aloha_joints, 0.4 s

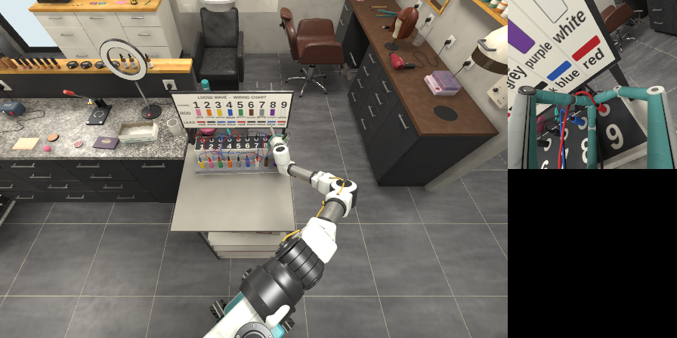R joints 10 69 -37 79 -12 -35 -99, 623 -745 1027, 71 -55 -44, -55 -4 -84, 0, tips 0 -2 167, 8 4 167, -7 3 165. Torso joints 533. Base. Head -42 57. Camera 25 -59 2044, 40 -35 -85, -66 -75 0
[0.179, 1.207, -0.642, 1.379, -0.205, -0.619, -1.731, 0.00, 0.000, -0.002, 0.167, 0.008, 0.004, 0.167, -0.007, 0.003, 0.165, 0.533, 0.000, 0.000, 0.000, -0.725, 1.003]

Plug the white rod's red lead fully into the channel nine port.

[0.194, 1.205, -0.647, 1.373, -0.196, -0.616, -1.743, 0.00, 0.000, 0.005, 0.163, 0.001, 0.001, 0.163, -0.002, 0.001, 0.163, 0.533, 0.000, 0.000, 0.000, -0.723, 1.003]
